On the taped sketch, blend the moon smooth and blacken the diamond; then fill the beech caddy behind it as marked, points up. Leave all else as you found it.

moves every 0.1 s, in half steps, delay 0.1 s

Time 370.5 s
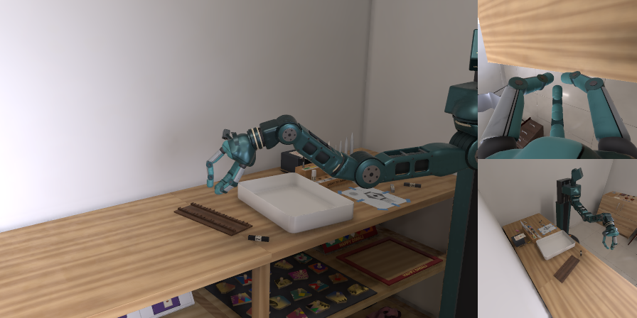C517 R487626597445583494583555504015t500484652i514508653m486508653e589620615

R500500500
hold
hold
hold
B505500501
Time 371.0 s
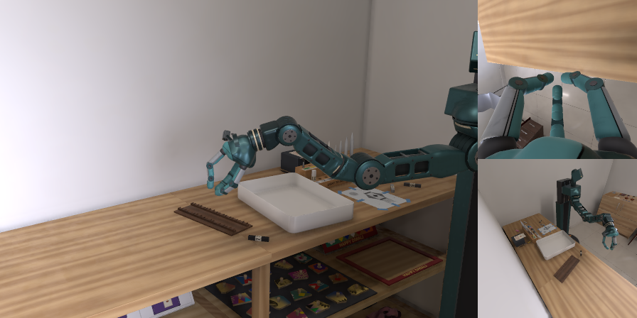C517 R487626597445583494583556504015t500484652i514508653m486508653e589620615

B516500504
B529500507
B541500511
B551501513
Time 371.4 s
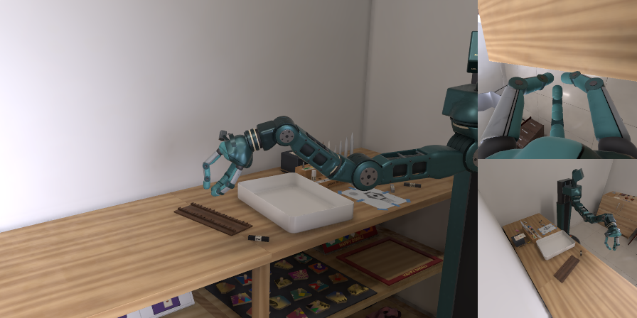C517 R481625589444583493583556505015t500484652i514508653m486508653e581620606

B558501515
B562501514
B562501514
B559501514
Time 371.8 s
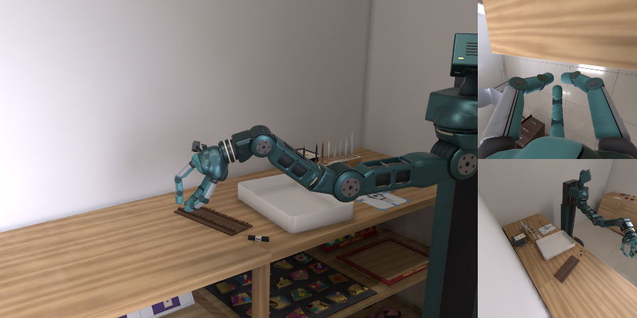C517 R464626563445583491583556509015t500484652i514508653m486508653e563620583

B554501513
B546501511
B535500508
B522500504
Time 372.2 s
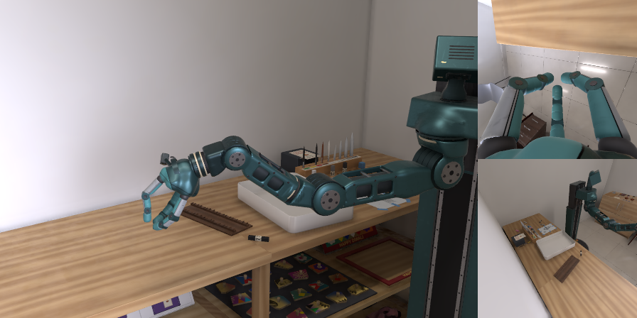C517 R450626539446583489582555512015t500484652i514508653m486508653e550620566

B510500502
B502500499
B499500493
B499500485
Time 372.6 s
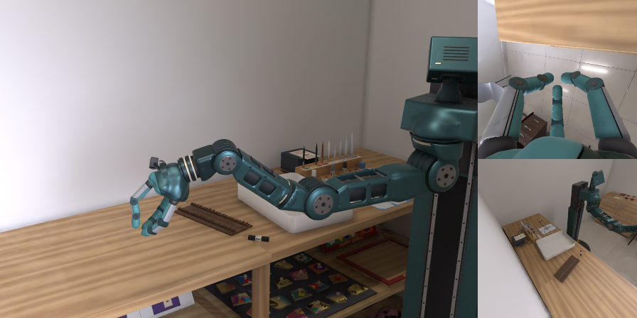C517 R448625536445583489582556512015t500484652i514508653m486508653e548620564

B500500478
R498502502 B501500473
B501500467
B501500461
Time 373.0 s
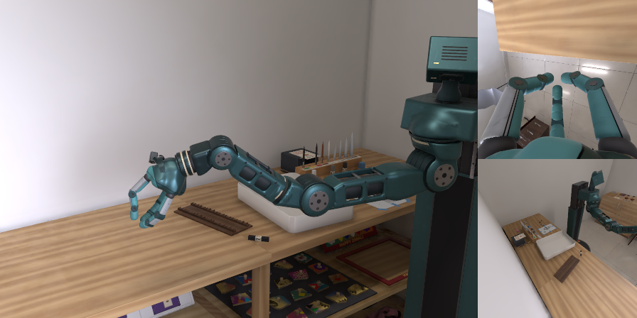C517 R443626550445583493583556506015t500484652i514508653m486508653e545620572

R500500502 B501500456
B502500451
B502500446
B502500441
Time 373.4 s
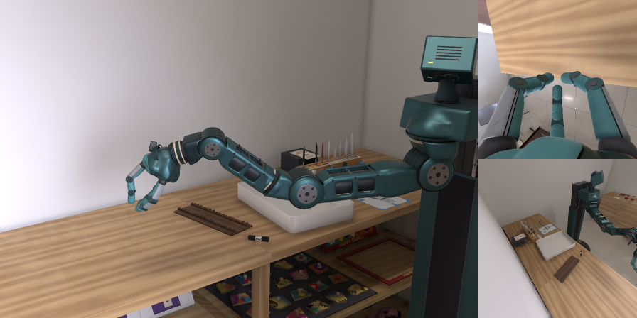C517 R437626578444583500583556495015t500484652i514508653m486508653e540620587

R502500502 B501500437
B501500432
B502500429
B502500425
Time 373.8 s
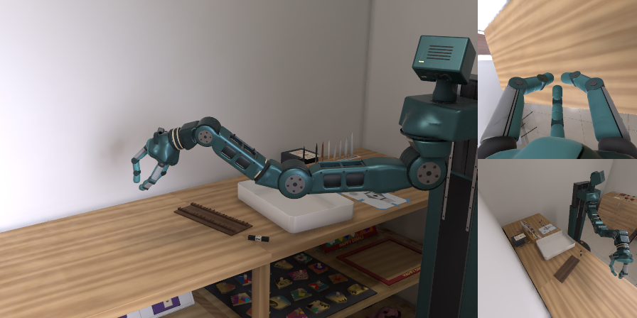C517 R435626619446583511580556478015t500484652i514508653m486508653e538620607

R498500500 B502500423
B502500420
B502500419
B502500417
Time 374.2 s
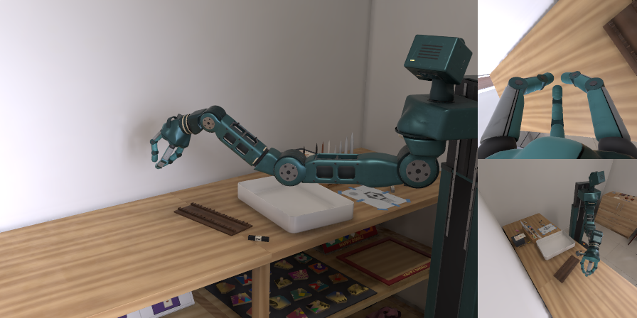C517 R443626667450583524573556460015t500484652i514508653m486508653e541620632

B502500416
B502500415
R502500500 B502500414
B503500415
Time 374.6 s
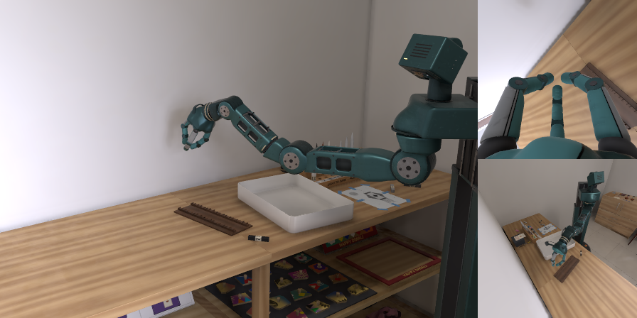C517 R465626716457583536560556443015t500484652i514508653m486508653e550620657

B503500416
B502500418
B502500418
B502500421
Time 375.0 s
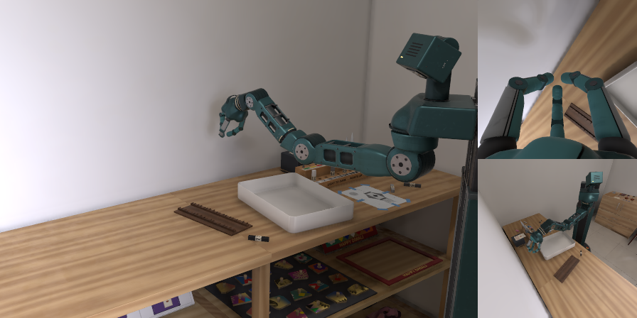C517 R497626757468583545544555429015t500484652i514508653m486508653e565620678

B502500424
B502500427
B502500430
R498498500 B502500434
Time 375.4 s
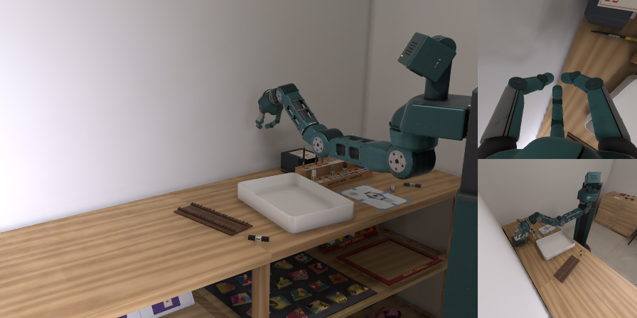C517 R535626785479583551527556421015t500484652i514508653m486508653e582620693

B501500439
B501500444
R498500498 B502500449
B502500454
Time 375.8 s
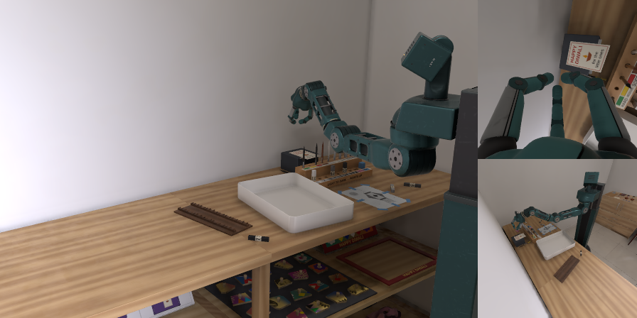C517 R568626802489583554512556418015t500484652i514508653m486508653e597620702

B501500459
B501500465
R500498498 B501500470
B500500476
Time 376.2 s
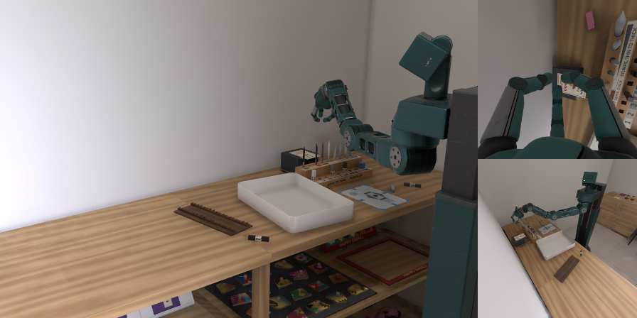C517 R592626809495583555502556417015t500484652i514508653m486508653e608620706

R496500499 B500500483
R496500499 B501500489
hold
R498500500
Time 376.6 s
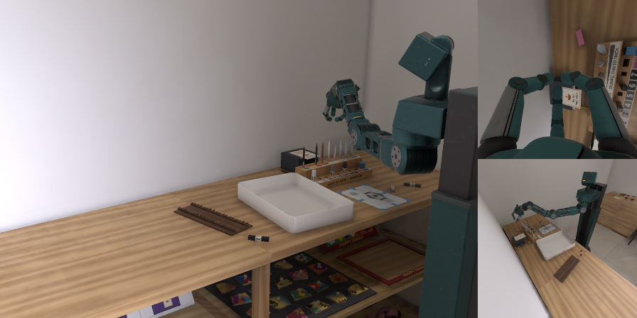C517 R601626811498583556498556417015t500484652i514508653m486508653e611620707

hold
hold
hold
hold
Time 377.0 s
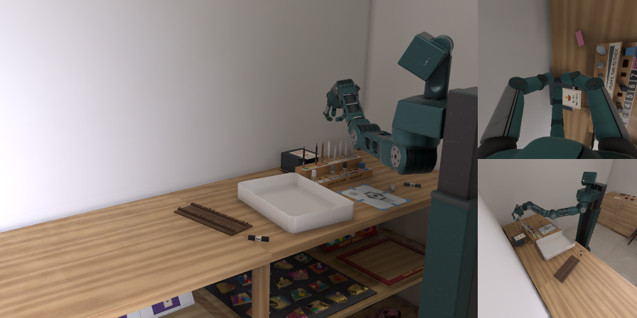C517 R600626811498583556498556417015t500484652i514508653m486508653e611620707

R500498500
R500486500e500486500
R500472500e500472500
R500466500e498468498
R500478498
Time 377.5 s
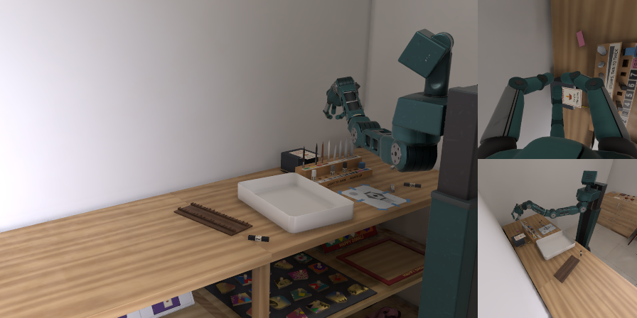C517 R600621811498583556498556417015t500484652i514508653m486508653e611615707

hold
hold
R500500502
hold
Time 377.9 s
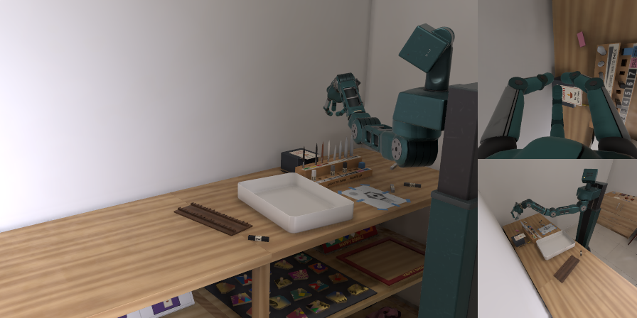C517 R600620811498583556498556417015t500484652i514508653m486508653e611614707

hold
Ri507504499
Ri509505501
Ri516509505
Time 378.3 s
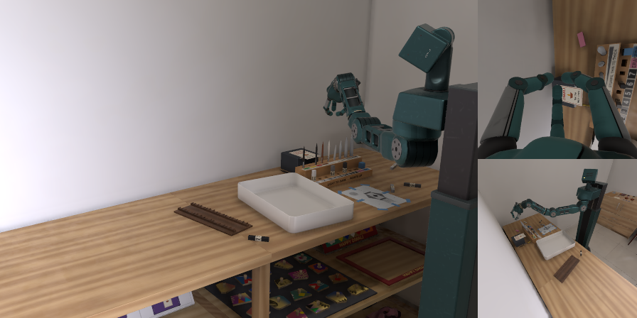C517 R600620811498583556498556417019t500484652i518511652m486508653e611614707

Ri516509504
Ri516509503
Ri516509502
Ri516509501
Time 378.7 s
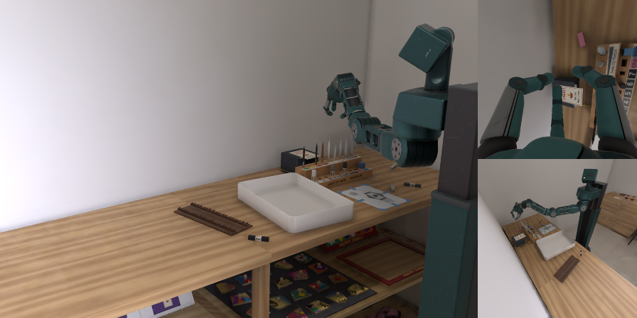C517 R600620811498583556498556417033t500484652i537521657m486508653e611614707

Ri517510500
Ri517510498
Ri517510497
Ri517510496
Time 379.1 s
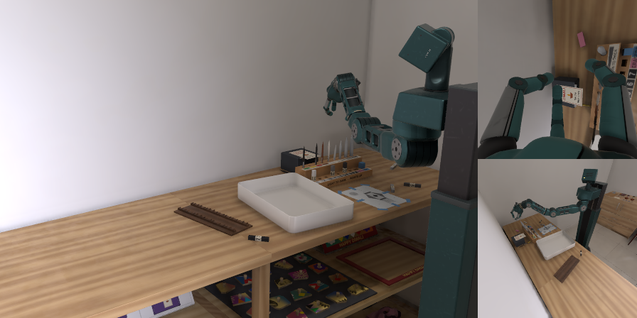C517 R600620811498583556498556417049t500484652i557533657m486508653e611614707

Ri516509495
R496500499i516509494
R472508497500498500500i516509493
R444518493500494500500i515508492
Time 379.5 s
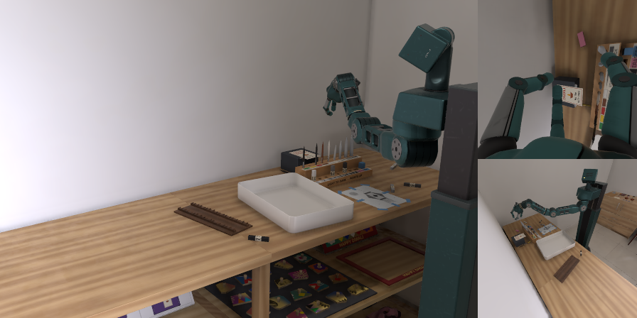C517 R598620811498583556499556417064t500484652i577544650m486508653e610615707

R417526488500488498500i511506494
R401530487501486496500
R393534484501484496500
R394534482501482496500
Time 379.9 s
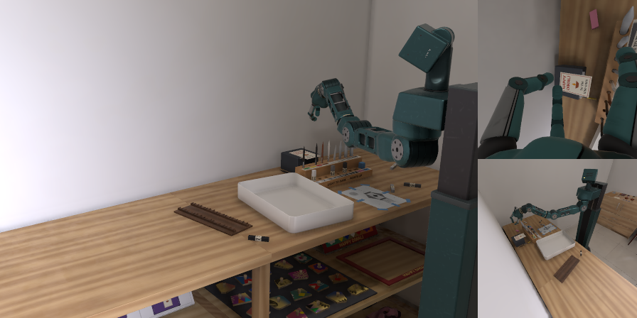C517 R578627808494583555508556417072t500484652i587550644m486508653e600617705

R394538478501480496500
R397542472501480496500
R402548467500482498500
R407554462500484498500
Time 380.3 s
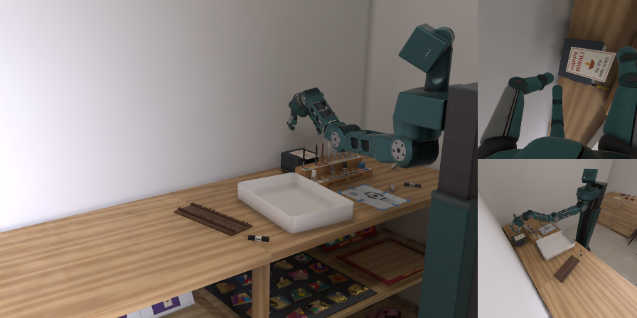C517 R555636802489583555522556420072t500484652i587550644m486508653e591621700

R413558455500486500500
R420560452500488502500
R433556455500490502500
R447548459500492502500
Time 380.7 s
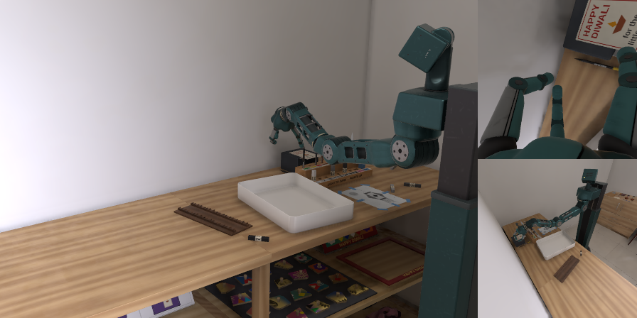C517 R537649793483583553529556422072t500484652i587550644m486508653e584631694

R460536466500494502500
R474526477500496502500
R486516487
hold
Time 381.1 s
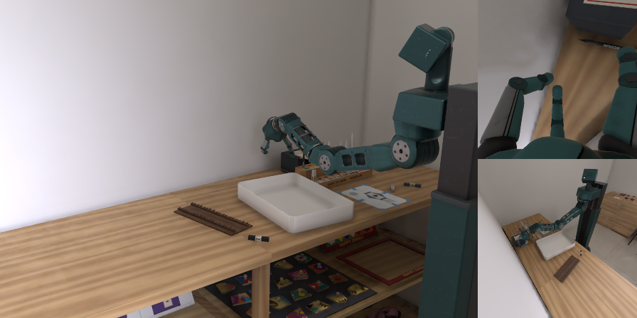C517 R531655787481583553531556423072t500484652i587550644m486508653e582637690

hold
R500500500
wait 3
R515514505498500500500
R531528508496502499500
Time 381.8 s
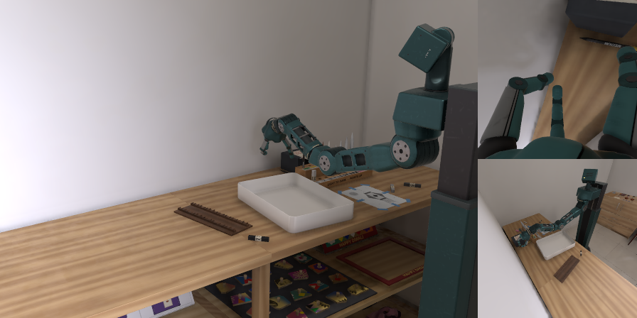C517 R531655787481583552531556423072t500484652i587550644m486508653e582637691

R539536511496504497500
R535534511
R529538510
R519542510500502500500
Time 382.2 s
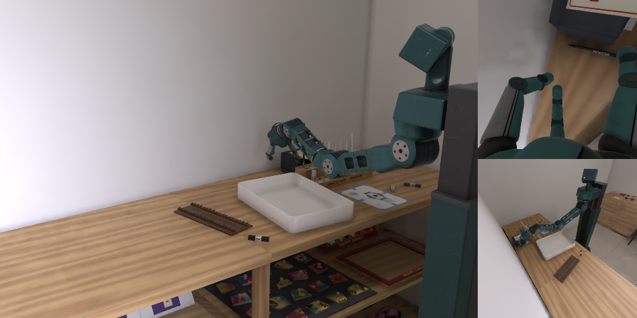C517 R539663789483584551530554421072t500484652i587550644m486508653e587642691

R509542506
R506538503
R502532502
R500528500
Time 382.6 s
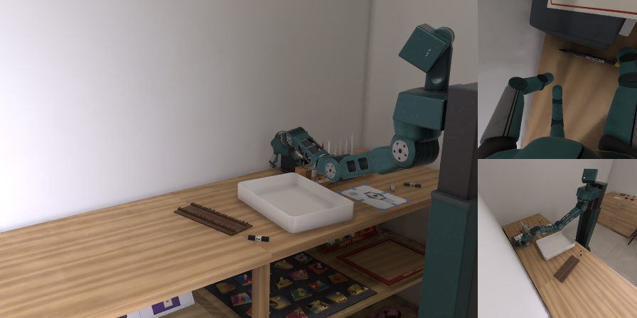C517 R541672791483584551529554421072t500484652i587550644m486508653e588644690

R500520500
R500514500
hold
hold
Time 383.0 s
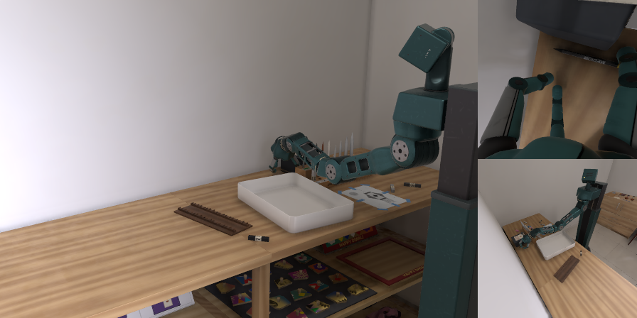C517 R541676791483584551529554421072t500484652i587550644m486508653e588644690

hold
R498500498
R495500495
R491500494
R489500494
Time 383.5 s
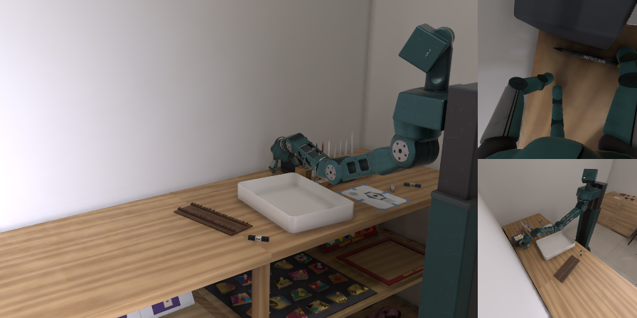C517 R540676790483584551529554421072t500484652i587550644m486508653e587645690

R489500494
R489500494
R491500494
R491498494
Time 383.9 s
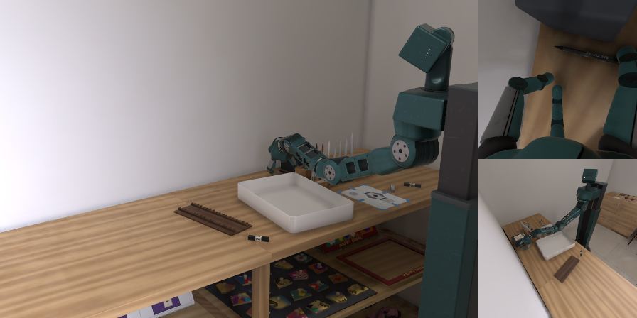C517 R538676789483584551529554421072t500484652i587551644m486508653e586644689

R491500494
R491500494
R489500494
R489500494
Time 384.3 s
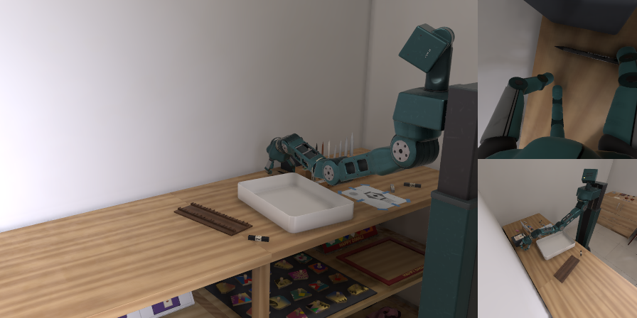C517 R536676788483584551529554421072t500484652i587551644m486508653e585644688

R489500494
R491500494
R491498494
R491498494
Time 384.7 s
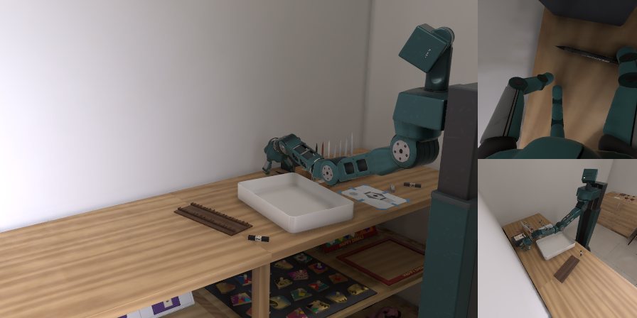C517 R533676786483584551529554421072t500484652i587551644m486508653e584644688

R489500496
R489500496
R491500494
R491500492
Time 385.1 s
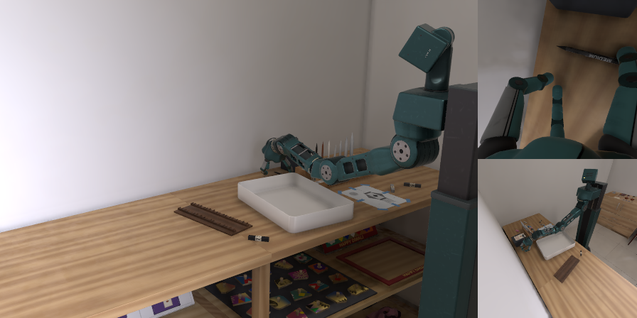C517 R531676785483584551529554421072t500484652i587551644m486508653e583644687

R489500494
R489500494
R491500494
R491500494
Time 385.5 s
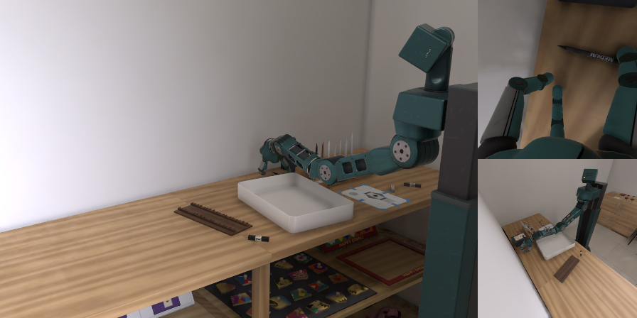C517 R529676784483584551529554421072t500484652i587551644m486508653e581644686

R491500494
R491500494
R489500494
R489500494
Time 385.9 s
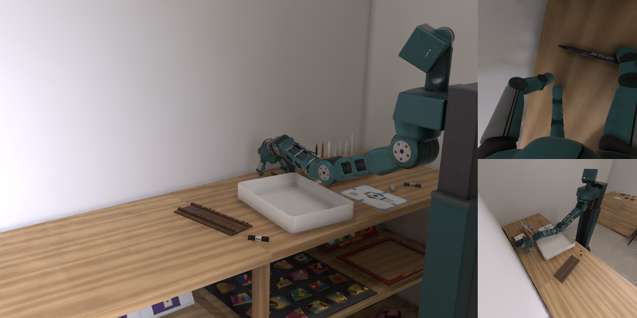C517 R527676783483584551529554421072t500484652i587551644m486508653e580643686

R489498496
R491500496
R491500494
R491500494
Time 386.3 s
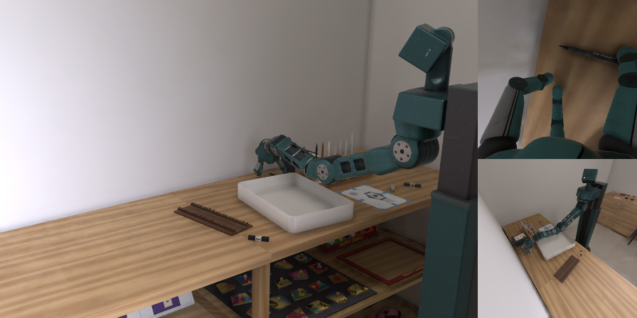C517 R525676781483584551529554421072t500484652i587551644m486508653e579642685

R491500494
R489500494
R489500494
R491500494
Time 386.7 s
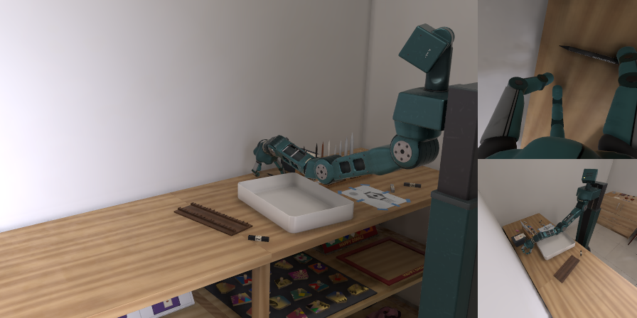C517 R522676780483584551529554421072t500484652i587551644m486508653e578642685

R491500494
R491500494
R491500494
R491500494
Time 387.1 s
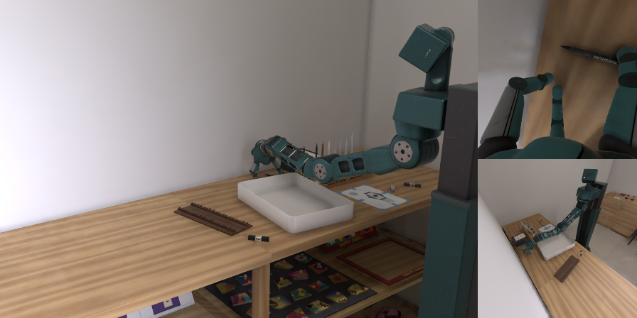C517 R520676779483584551529554421072t500484652i587551644m486508653e576641684

R491498494
hold
hold
hold
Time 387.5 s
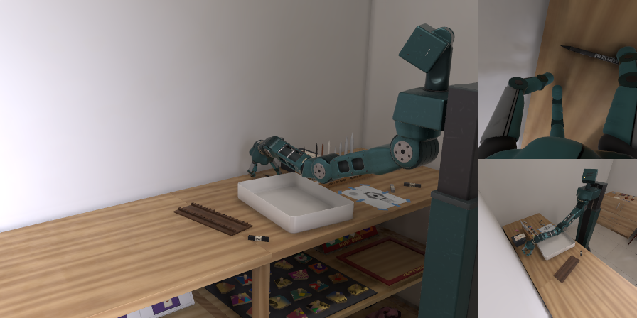C517 R519676778483584551529554421072t500484652i587551644m486508653e576641684

hold
hold
R502500502
hold
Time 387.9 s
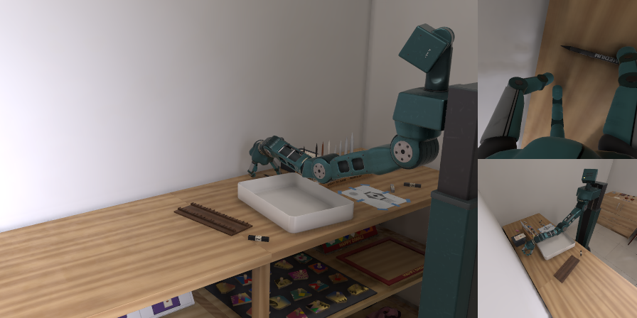C517 R519676778483584551529554421072t500484652i587551644m486508653e576641684

hold
hold
R502496500
R502488500
R502474500
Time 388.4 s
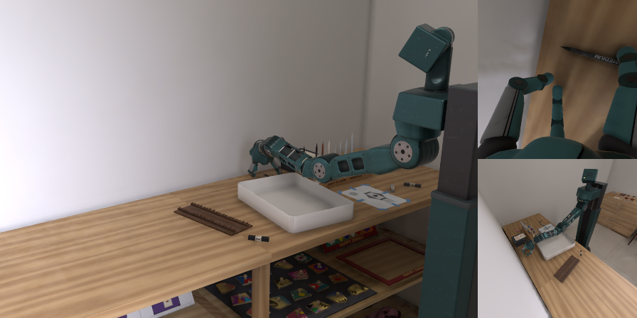C517 R519675778483584551529554421072t500484652i587551644m486508653e576641684

R500460500
R494452497
R489452492
R491470492
